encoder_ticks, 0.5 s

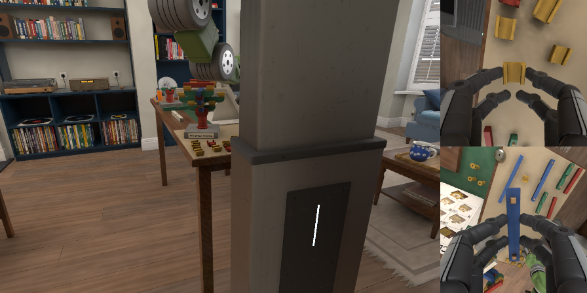R joints 15 32 64 22 106 164 -117, 604 -334 1201, 0 0 -100, -89 -46 0, 13, tips 18 -14 146, 18 15 146, -18 15 146, -18 -14 146. L joints -46 -1 36 61 141 116 24, 379 -114 882, 0 0 -100, 96 28 0, 26, tips 18 21 146, 18 -21 146, -18 -11 143, -18 11 143. Torso joints 844. Base. Camera -531 296 1158, 91 -27 -33, -29 -96 -1
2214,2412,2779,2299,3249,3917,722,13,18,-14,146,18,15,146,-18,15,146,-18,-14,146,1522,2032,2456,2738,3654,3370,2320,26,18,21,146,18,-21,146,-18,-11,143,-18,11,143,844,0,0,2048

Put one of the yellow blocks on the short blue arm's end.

2214,2412,2779,2299,3249,3917,722,0,18,-6,143,18,1,140,-18,2,141,-18,-3,141,1618,2008,2654,2726,3475,3648,2149,11,18,15,144,18,-11,143,-18,-11,143,-18,11,143,844,0,0,2048
